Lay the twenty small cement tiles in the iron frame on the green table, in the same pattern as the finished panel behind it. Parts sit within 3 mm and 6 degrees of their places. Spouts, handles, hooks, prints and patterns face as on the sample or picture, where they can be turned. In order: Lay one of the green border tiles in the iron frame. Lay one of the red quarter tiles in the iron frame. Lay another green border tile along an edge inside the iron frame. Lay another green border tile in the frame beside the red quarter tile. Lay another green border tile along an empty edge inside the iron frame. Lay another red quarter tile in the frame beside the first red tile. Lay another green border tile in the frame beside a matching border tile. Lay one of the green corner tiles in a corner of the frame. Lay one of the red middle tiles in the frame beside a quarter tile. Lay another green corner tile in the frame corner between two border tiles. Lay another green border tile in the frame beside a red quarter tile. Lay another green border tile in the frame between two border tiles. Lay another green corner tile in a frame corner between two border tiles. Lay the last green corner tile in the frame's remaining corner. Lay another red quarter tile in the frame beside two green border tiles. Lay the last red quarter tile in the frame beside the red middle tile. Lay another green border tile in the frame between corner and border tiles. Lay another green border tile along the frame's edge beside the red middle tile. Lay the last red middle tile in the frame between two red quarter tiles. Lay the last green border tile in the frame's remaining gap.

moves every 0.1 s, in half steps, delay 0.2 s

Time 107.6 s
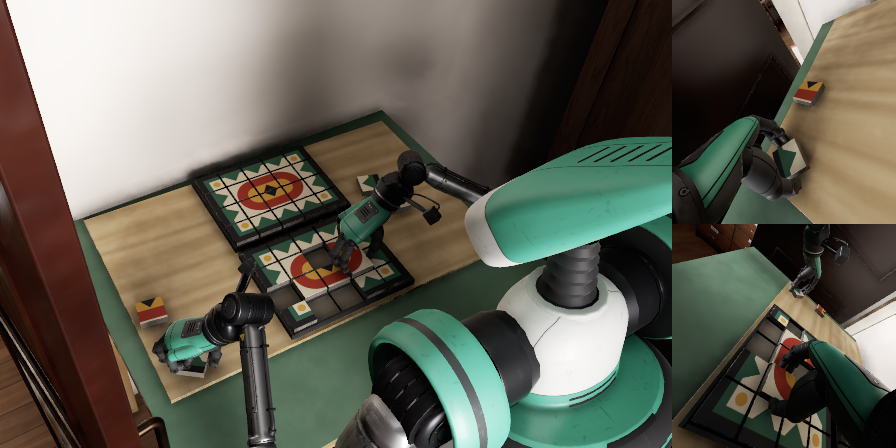C546 R527757467498600500415498448045t515517624i523576625m506577625r490543556l478541551e626731467 L453760409499600501599501490056t515489625i524417626m506417625r490460566l479460559e500742329

Rt500499500i500502500m500502500 Lt500496500i500505500m500505500
Rt500498500i500503500m500502500 Lt500501500i500506500m500502500
Rt500497500i500503500m500503500 Li500501500m500501500
Rt500495500i500504500m500504500r500498504l500500502 Lt500492499i500503499m500503499r500500499l500500499
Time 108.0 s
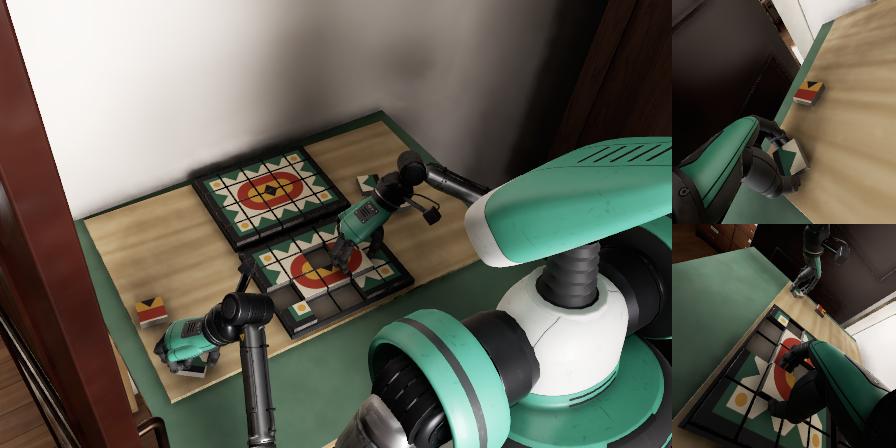C546 R527757467498600500415498448049t515515624i524578625m506579625r490543556l478541551e626731467 L453760409499600501599501490047t515485625i524423626m506423626r490460566l479460559e500742329

Rt500495500l500499503 Lt501482497i499505499m500507498r500500497l500500497
Rt500495500r500498507l501498506 Lt501477496i499509498m500509497
Rl500499503 Lt501479496m499510497r500500497
R502496499 L500492500t501479496i499511498m499511497r500500497l501499498
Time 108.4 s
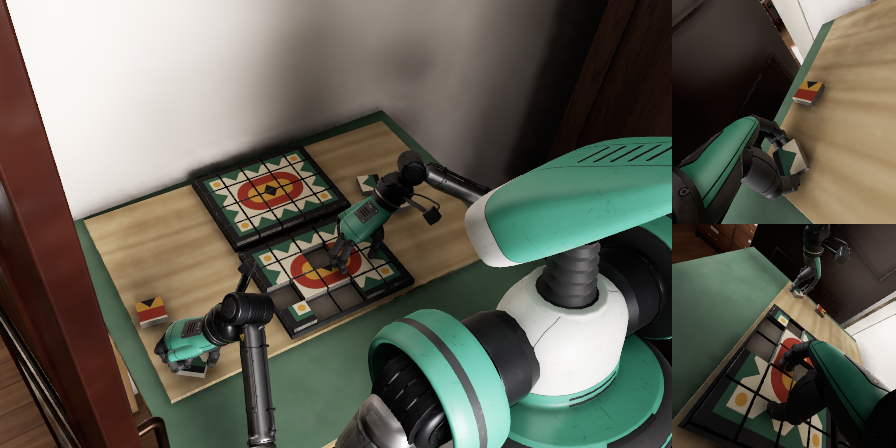C546 R527757467498600499415498448057t515511624i524582625m506582625r490541559l478541553e626731467 L453760409499600501599501490045t515484624i524424625m507424625r490460564l479460558e500742329

R502490499r500500502l500500502 L502482499l501499498
R501480502t500501500r500500502 L503470501t502479496r500500497l501499498
R500476504t500502500 L503462503r500500497l500500498
R502478521500502500500r500500502l500500502 L514464512498508501500
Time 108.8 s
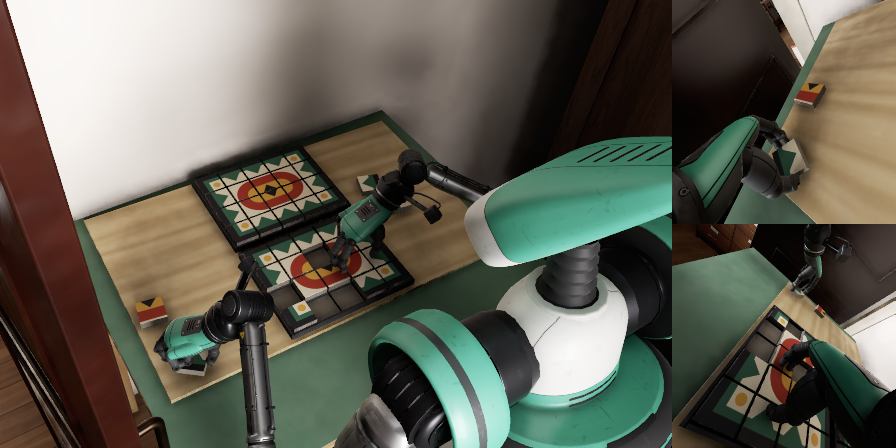C546 R527755467498600499415498448060t515508624i524582625m506582625r490541564l478540557e626730467 L453758409499600501600501490044t515484624i523424625m506424625r490460561l479460555e499741329

R508482544500506500500 L528472525498520501500r500499497l500500498
R512488571498510501500t500501500 L544482542500530500500
R514494592500512500500l501500501 L558490556502540499500
R515498604500512500500 L566496564503544501500t501479496r499499499l500499499e490498517
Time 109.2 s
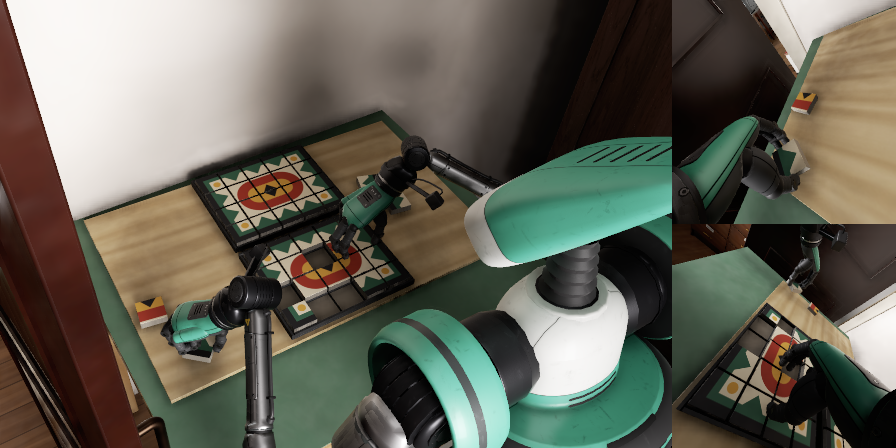C546 R528751474498600499413498451058t515510624i524582625m506583625r490541566l478540559e625728469 L458751413498600500598502480044t515484624i523424625m506424625r490460558l479459553e497741332

R517498608500514500500 L568498565501546502500
R517498608500514500500 L568498565500548500500
R517500608502514499500 L571498566502548499500r500498499
R515502609502514499500 L569498567502546499500
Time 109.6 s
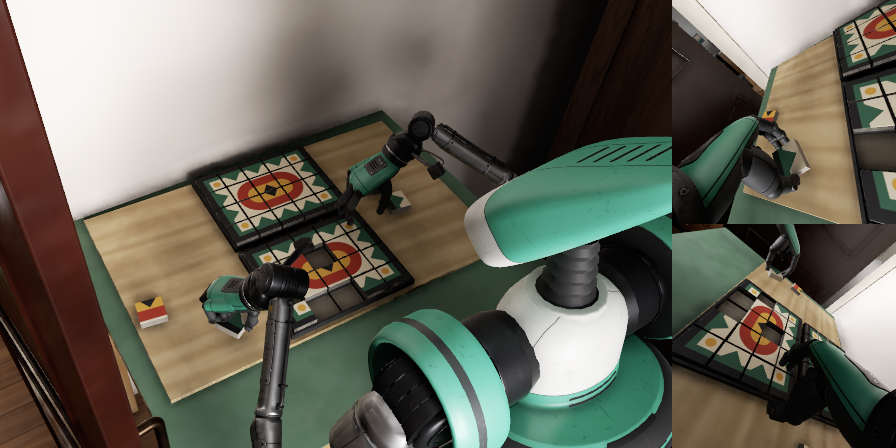C546 R531751494498600499409498458058t515510624i524582625m506583625r490541566l479539560e625723472 L470751425498600500588502453044t515484624i523424625m506424625r490459557l478459552e494740336

R514506607503514501500 L568500565502546499500
R512508592503512501500 L561502557502542499500
R511510573502510499500 L547504545502532499500
R507510547502506499500 L532504530502520499500
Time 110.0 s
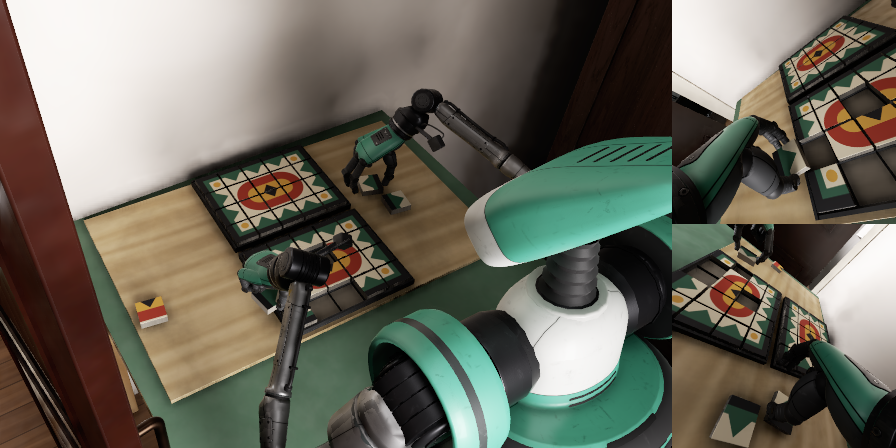C546 R535752520498600499405498469058t515510624i524582625m506583625r490541566l479539560e619716475 L486751441498600501564502423044t515484624i523424625m506424625r490457556l478458551e493741345

R503510523 L516504513500510500500
R501506508 L506502504
L501500502501502497500
R499500498
